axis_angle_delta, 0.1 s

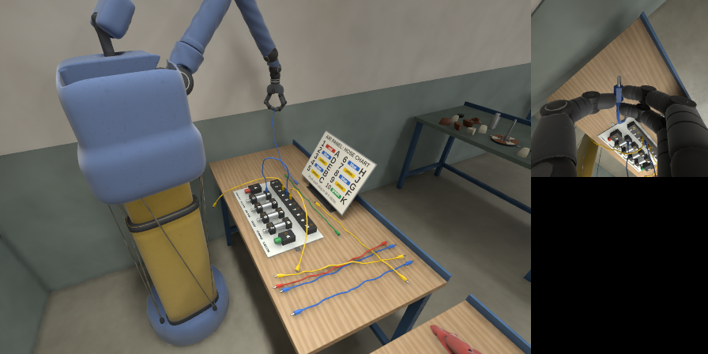R 205 -888 1209, 0 -1 -100, -78 -63 0, 5, tips 0 -16 159, 15 12 160, -15 10 161. Base. Camera -1199 88 1847, 70 -44 -57, -55 -84 -2

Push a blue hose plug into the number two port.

position: -1.1 0.3 5.7; rotation: 0.06 0.03 -1.00 8.5; gripper: 0.0; thumb: 0.0 0.9 -0.5; index: 0.0 -0.8 -0.4; middle: 0.0 -0.7 -0.4
base: 0.0 0.0 0.0
